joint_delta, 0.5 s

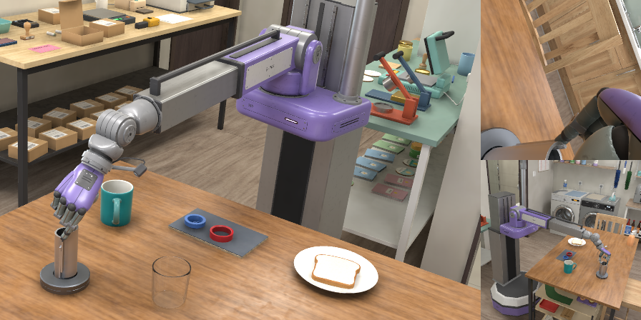R joints -8 86 301 -3 -46 -30, 943 118 134, 16 -33 -93, 85 52 -4, 22, tips 15 14 122, 16 69 123, 7 33 70, -8 29 64, -17 31 57. Torso joints 631. Base. Camera 1748 1118 868, -74 -54 -39, -63 77 12

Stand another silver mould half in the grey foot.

R501490501500510500485t501516497i502484497m500500500r500500499l501500501
